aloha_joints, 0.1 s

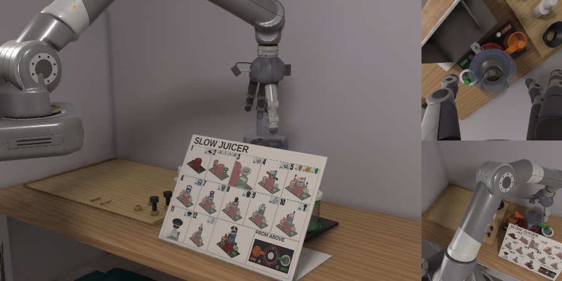R joints -30 45 -32 81 7 73 -107, 688 114 303, 0 3 -100, 19 98 2, 150, tips 0 -87 179, 30 121 161, 0 87 180, -30 114 166. Torso joints 977. Base. Camera 63 -1300 595, 30 93 -22, 95 -31 -2
[-0.530, 0.781, -0.566, 1.411, 0.116, 1.276, -1.862, 0.98, 0.000, -0.087, 0.179, 0.030, 0.121, 0.161, 0.000, 0.087, 0.180, -0.030, 0.114, 0.166, 0.977, 0.000, 0.000, 0.000]

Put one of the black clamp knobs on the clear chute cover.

[-0.530, 0.781, -0.566, 1.411, 0.116, 1.277, -1.862, 1.00, 0.000, -0.095, 0.176, 0.030, 0.125, 0.157, 0.000, 0.090, 0.178, -0.030, 0.125, 0.157, 0.978, 0.000, 0.000, 0.000]
